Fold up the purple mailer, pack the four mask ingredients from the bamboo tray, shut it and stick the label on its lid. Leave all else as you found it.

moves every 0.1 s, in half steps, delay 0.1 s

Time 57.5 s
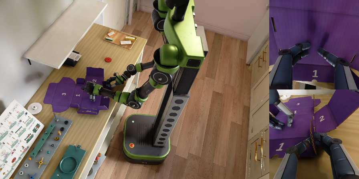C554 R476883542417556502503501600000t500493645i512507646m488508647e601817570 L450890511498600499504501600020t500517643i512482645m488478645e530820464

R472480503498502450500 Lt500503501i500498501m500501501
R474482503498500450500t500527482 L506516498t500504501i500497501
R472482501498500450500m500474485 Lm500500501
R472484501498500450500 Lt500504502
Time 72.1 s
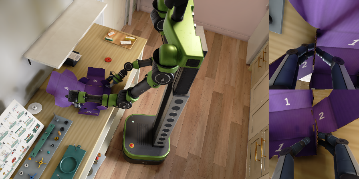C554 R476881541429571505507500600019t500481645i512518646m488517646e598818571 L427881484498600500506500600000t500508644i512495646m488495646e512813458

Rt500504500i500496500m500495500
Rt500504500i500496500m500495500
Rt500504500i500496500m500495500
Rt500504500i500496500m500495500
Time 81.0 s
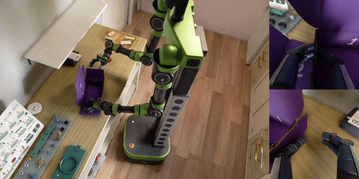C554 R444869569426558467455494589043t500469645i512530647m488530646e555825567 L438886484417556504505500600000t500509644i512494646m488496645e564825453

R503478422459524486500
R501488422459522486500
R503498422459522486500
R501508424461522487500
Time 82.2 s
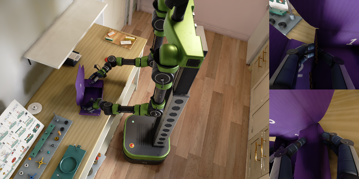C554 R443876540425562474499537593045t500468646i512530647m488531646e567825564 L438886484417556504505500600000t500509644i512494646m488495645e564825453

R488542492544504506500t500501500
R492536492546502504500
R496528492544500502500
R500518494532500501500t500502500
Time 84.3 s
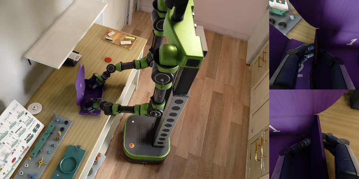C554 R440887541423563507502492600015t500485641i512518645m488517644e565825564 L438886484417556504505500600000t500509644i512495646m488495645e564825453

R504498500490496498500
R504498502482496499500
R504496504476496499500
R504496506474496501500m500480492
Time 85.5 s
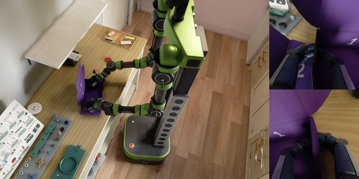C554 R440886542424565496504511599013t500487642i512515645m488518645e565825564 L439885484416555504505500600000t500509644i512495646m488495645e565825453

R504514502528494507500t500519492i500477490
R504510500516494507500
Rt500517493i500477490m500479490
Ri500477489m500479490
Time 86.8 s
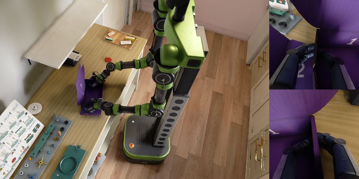C554 R440887543424565505504497600004t500492642i512513645m488514645e564825564 L439886484416555505505500600000t500509644i512495646m488495645e564825453

Rt500502499i500493498
Rm500495499
hold
R506528502t500501500
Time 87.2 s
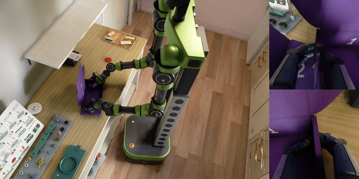C554 R439887543424564505502494600005t500492642i512514646m488514645e564825564 L440886484416553505505500600000t500509644i512495646m488495645e565825453

R506516502
R506508502 Lm500524486
hold
Ri500493498m500495498
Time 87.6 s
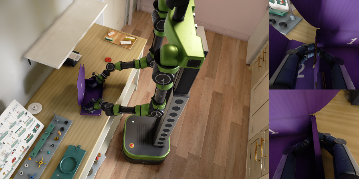C554 R440887543425566504504498600006t500491642i512514646m488514646e564825564 L440886484415553505505500600000t500509644i512495646m488495645e565825453

hold
hold
R504510502488492506500
R504512502480490507500
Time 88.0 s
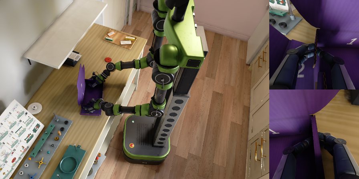C554 R440887543424565503503499600006t500491642i512514646m488515646e565825564 L439886484415553505505500600000t500509644i512495646m488495645e565825453

R504520504480490507500i500492497
R504528504i500492497
R504534504
R504536504
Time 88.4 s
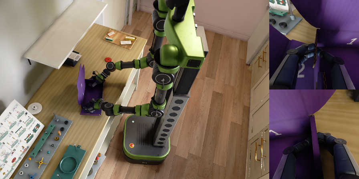C554 R440887543424565500503505600007t500492642i512515647m488517646e564825564 L440886484415553505506500600000t500509644i512495646m488495645e565825453

R504538504
hold
hold
hold
R506536502
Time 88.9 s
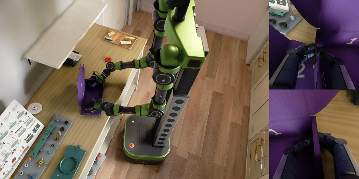C554 R439887542423564500501502600007t500492642i512516647m488516646e564825564 L440886484415553505506500600000t500509644i512495646m488495645e565825453

R506534498
R506534496
R506536494
hold
hold
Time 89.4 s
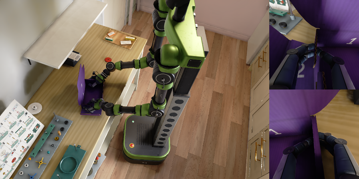C554 R439887542424564500501502600007t500492642i512516647m488517646e564825564 L440886484415553505505500600000t500509644i512495646m488495645e565825453

hold
hold
R504530496 L494502502t500485493i500511494m500513494
R504526498 L492500502t500499500i500501500m500501500
L492498502t500502500i500499500m500499500
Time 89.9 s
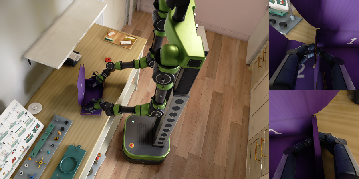C554 R439887542424565499501502600007t500492642i512516647m488517646e563825564 L440886484415553505505500600000t500509644i512494646m488495645e565825453

Lt500503500i500498500m500498500
L494496500t500503500i500497500m500497500
Lt500508500i500489500m500490500
R504528498t500502500i500491497m500492498 L496496500t500517501i500480500m500479501
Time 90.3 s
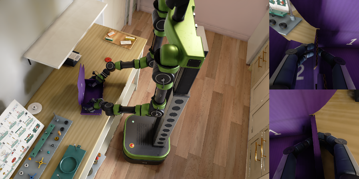C554 R440887542425566498502505600006t500492642i512515646m488516646e563825564 L439885484415553505505500600003t500513645i512492646m488492645e565825453

R504532498 L498492502t500517500i500480500m500472500
L498468502t500512500m500474499
Rt500501499m500492498 L498442502m500479499
L498418500m500489499
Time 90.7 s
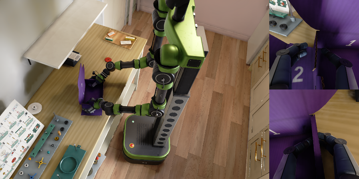C554 R439887542424566498501504600006t500493642i512515646m488516646e563825564 L439883484415553505505500600040t500529645i512473646m488469646e565825453

L496414500m500504501
Rt500503499i500491497m500493498 L498436500m500509501
Lm500510501
Rm500494499 Lm500506501
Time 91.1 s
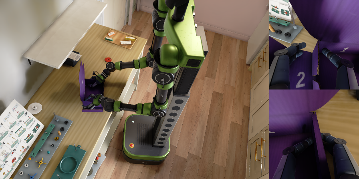C554 R440889543424565497501506600005t500491642i512514646m488514645e563825564 L439871484415553505505500600046t500530645i512470646m488464646e569825452

L498498498
hold
hold
R506514500502498504500
R508506502508498504500
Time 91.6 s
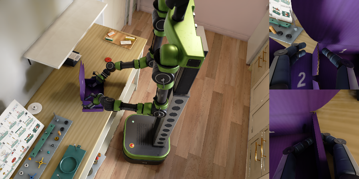C554 R440889543424564496500506600005t500491642i512514646m488514645e563825564 L439869484415553505505500600043t500531645i512470646m488470647e569824452

R508498504508498504500
R508490504
R506486504
R504484502500500504500
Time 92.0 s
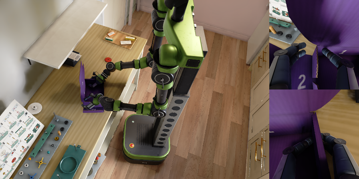C554 R440889543424565499499502600005t500491643i512513646m488513645e565825564 L439869484415553505505500600043t500531645i512470646m488470647e569825452

R504490500t500501500i500495499m500496499
R504498498 Lt500501501
R502504500
R502508500
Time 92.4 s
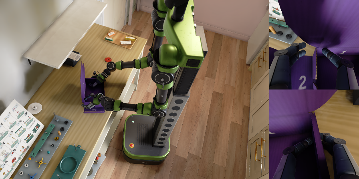C554 R440887543423564499500501600006t500490643i512513647m488514646e566825564 L439869484415553505505500600043t500530645i512470646m488470647e570825452

Rt500502499i500493498m500495498
Lt500501500
R502500500
Ri500494498
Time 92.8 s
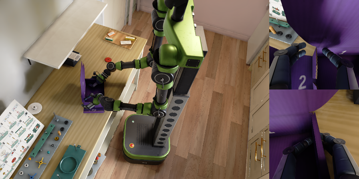C554 R440888543423564499500501600006t500490643i512513647m488513646e565825564 L439869484415553505505500600044t500531646i512470646m488470647e569824452

Rt500503499
hold
R502496500500494502500t500501500i500497499m500498500 L512484492498502500500
R502488502502484502500t500499500i500499500m500499500 L529454477492508500500
R502482504502482502500t500498500i500502500m500502500 L542434458486514499500
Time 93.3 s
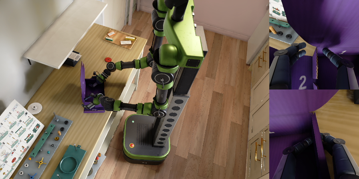C554 R440888543423564498497501600007t500490643i512513647m488513646e565825564 L440867483415553505507501600044t500532646i512470646m488470647e571824452

R502480502t500497500i500503500m500503500 L546432446484518499500t500499500
R502484500t500498500 L539450430484518497500
R502490500500496500500m500500499 L533470413486520497500
R500496500t500498501i500502500 L526484395488520496500
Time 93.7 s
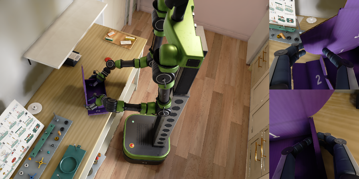C554 R440885543423563494492500600012t500487643i512516647m488516646e565825564 L446858475417554508516509598044t500531646i512470646m488470647e576823453

Rt500497501m500500501 L523494379488520496500
Rt500496502m500501501 L521498375490520498500
L522502383492520498500
Rt500498501 L518512401494520498500
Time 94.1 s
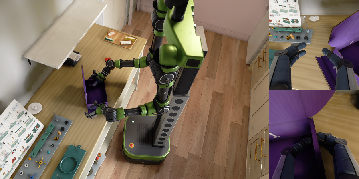C554 R440885543423563493491500600016t500484645i512517647m488517647e564825564 L450857454419556516528515595044t500531646i512470646m488470647e571824459

L515524425494520498500
Rt500499500 L508548452496520498500
L505576474498520498500
L502600490498516498500
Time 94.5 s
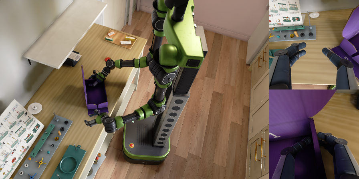C554 R440885543423563493491500600017t500482645i512517647m488517647e564825564 L452864444422557524539517590044t500531646i512470646m488470647e564825457

L502614504
L502600510
L502564510500502500500
hold
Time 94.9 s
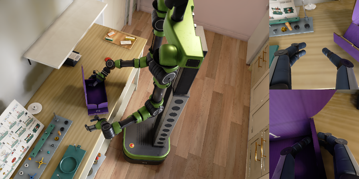C554 R440885543423563493491500600018t500482645i512517647m488517647e564825564 L452879445423558527543517589044t500531646i512470646m488470647e561825455

L502506502
hold
hold
R500502504500488500500t500505500i500494500m500495500
R500504508500478502500
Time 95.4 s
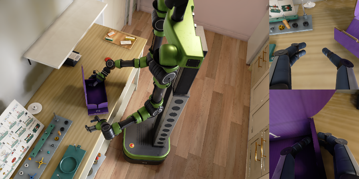C554 R440885543423563493491500600017t500482645i512517647m488516647e564825564 L452881445423558527544517588044t500531646i512470646m488470647e560825455

R500504508500478502500t500505500i500494500m500495500
R500502506t500505500i500494499m500494500
R500500502500494500500t500501500i500494500m500495500
R502500502t500501499i500498499m500499499 L500498500
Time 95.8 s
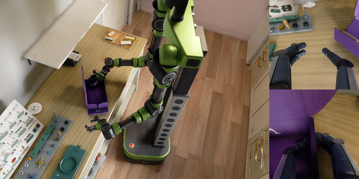C554 R440886544424563485480500598007t500487646i512511647m488511647e562825564 L452881445423558527544517588044t500531646i512470646m488470647e560825455

Rt500513494i500490496m500491496 L488496498500504500500
Rt500524487i500482491m500483491 L474494499498506500500
R498500500500508500500t500531481i500476487m500477488 L462492497498510500500
R494498500500518500500t500529482m500477488 L458490498498510500500
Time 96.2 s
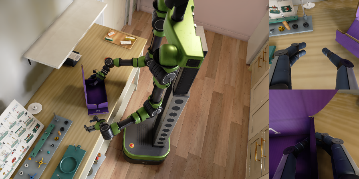C554 R440886544424563485481500598003t500489644i512510647m488510646e561825564 L448881445424558529546517587044t500531646i512470646m488470647e557825453

R492498500500526500500i500476487 L456490498500510500500
R492498502500528502500 L456490496500510500500
R492498500500528502500 L456490498500510500500
R494498500498526502500 L460490498498510500500
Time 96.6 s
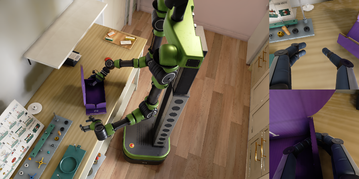C554 R438886545423563495493499600003t500490644i512509646m488510646e563825564 L442879444425558533550517585044t500531646i512470646m488470647e551825450

R496498498498520500500 L472492499498508500500
hold
L496496500
hold
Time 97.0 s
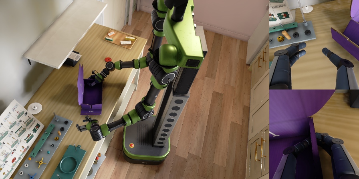C554 R437886545423563503504500600003t500490644i512509646m488510646e564825564 L437879444427558535554518582044t500531646i512470646m488470647e545824447

R502498502500500502500t500527484m500476487
hold
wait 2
R502498500t500515493i500487494m500487494
Rt500501500i500499500m500499500
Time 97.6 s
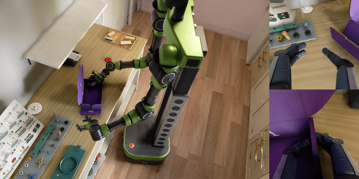C554 R437886545422563503504500600004t500489644i512510647m488511646e564825564 L437878444427558535554518582044t500531646i512470646m488470647e544824447

Rt500498500i500501500m500501500
Rt500497500i500503500m500502500
Rt500497499i500503499m500503499
hold
Ri500502500m500502500
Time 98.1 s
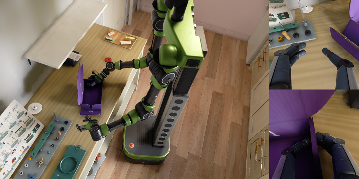C554 R437886545422563503504500600010t500486644i512513646m488513646e564825564 L437878444427558535554518582044t500531646i512470646m488470647e544824447

Rt500499500i500503500m500502500
R502500502498496500500t500498501 L506498504
R504500504494490500500m500502500 L514498509502496500500
R504502506494486500500t500498501 L523498517502494500500
R504508504t500499501 L527498521502492500500
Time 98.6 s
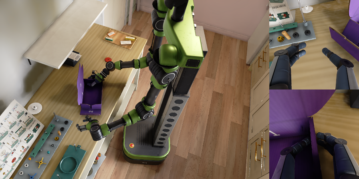C554 R438886545422563501502501600015t500484644i512516646m488516646e564825564 L438878445427558535554518583044t500531646i512470646m488470647e545824447

R502512504498494500500 L529498523500492500500
R502516502 L529498523500492500500
R502518502 L525500519
hold
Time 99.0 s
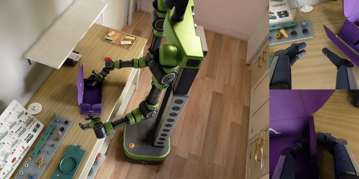C554 R438886545423564496498503600016t500483645i512516646m488516646e563825564 L442878448425558532550517585044t500531646i512470646m488470647e551825451

L506500506
hold
hold
hold
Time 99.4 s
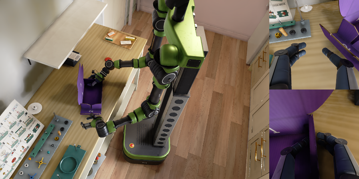C554 R438887545424565497498503600016t500483645i512516646m488516646e562825564 L444878449425558531549517586044t500531646i512470646m488470647e554825452

hold
hold
L498498502
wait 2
Rt500505500i500496500m500496500 L499482528502498500500
L500464552504494500500
Rt500505500i500496500 L501448572514488495500
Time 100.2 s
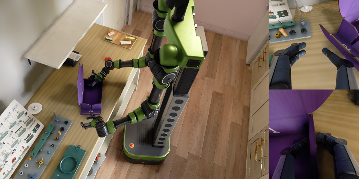C554 R438887545425566497498502600015t500483645i512515646m488516646e562825564 L444878450425558531549517586044t500531646i512470646m488470647e554825452

Rt500505500i500496500m500496500 L501442576524484493500
Rt500499500i500496500m500496500 L501446580534480491500
Ri500496500m500496500 L499454584538478489500
Rt500504498i500498499m500499499 L499468586540478488500
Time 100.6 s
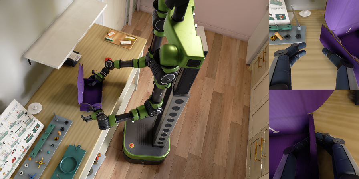C554 R438887545425566497498503600007t500487646i512511647m488512646e562825564 L444869461424557531542506591044t500531646i512470646m488470647e560825454

Rt500511496i500495497m500495497 L497480584540478486500
Rt500516494i500491496m500491496 L497494582540478488500
Rt500516493i500489496m500490496 L497504580540480486500t500501500
L499514578540480487500
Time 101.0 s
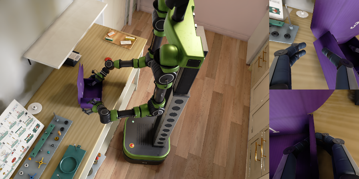C554 R438887545425566497498503600005t500489645i512511646m488511646e562825564 L443865476424556534528480594043t500530646i512470646m488470647e565825455

L497520572538478487500t500502500
L498528562529474485500
Ri500490495 L498536548521472483500t500502500
L495546530505472484500
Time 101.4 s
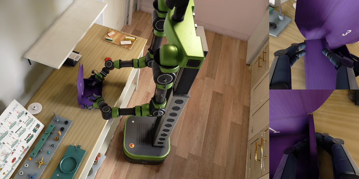C554 R438887545425566497498502600004t500489645i512510646m488511646e562825564 L443868486424554536516462591044t500531645i512470646m488470647e566825454

L491554516489474486500
L486556509476480493500
L482552507466486499500
L482546509460492503500t500495499i500503499m500504499
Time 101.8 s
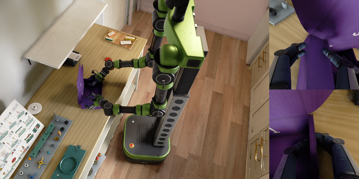C554 R438887545425566497498502600004t500489645i512510646m488511646e562825564 L442876490424561523499463593046t500533645i512470646m488468647e567825453

L486542509454496506500t500492498i500506499m500506499
L490538508452498504500t500491498i500507499m500507499
L494532508454500502500t500495499i500504500
L496520508468500499500t500498501
